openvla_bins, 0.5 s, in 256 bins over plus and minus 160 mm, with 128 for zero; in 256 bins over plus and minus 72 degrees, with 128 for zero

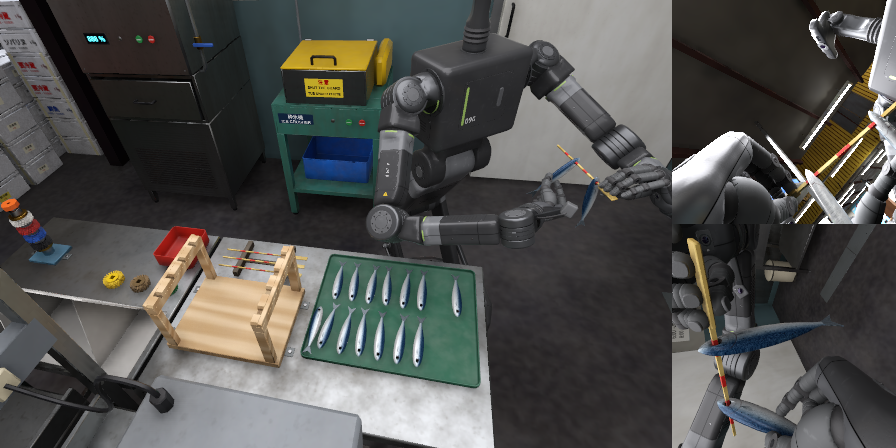R 537 -105 956, 29 -83 47, 78 49 38, 8, tips 16 30 125, 15 61 126, 6 45 63, -10 43 56, -22 42 51. L 583 -74 830, -97 20 14, 24 84 48, 0, tips 14 -42 124, 21 -55 125, 4 -54 124, -12 -52 122, -27 -51 110. Base. Camera 876, -7 -73 -68

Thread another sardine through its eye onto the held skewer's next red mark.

128 147 103 128 129 129 0 128 128 128 128 128 128 128 128 128 128 128 128 128 128 128 128 128 128 128 128 128 0 128 128 128 128 128 128 128 128 128 128 128 128 128 128 128 128 128 128
